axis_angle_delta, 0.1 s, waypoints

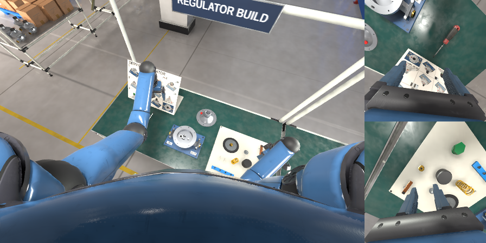R 293 -473 113, 1 1 -100, -47 88 0, 40. L 613 176 236, 0 0 -100, 0 100 0, 94. Base. Camera 93 1 942, 45 1 -89, 2 -100 0

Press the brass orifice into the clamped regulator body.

right position: -2.9 -2.5 -3.6; rotation: -0.16 0.20 0.97 3.9
left position: 0.0 0.0 0.0
base: 0.1 0.0 0.0
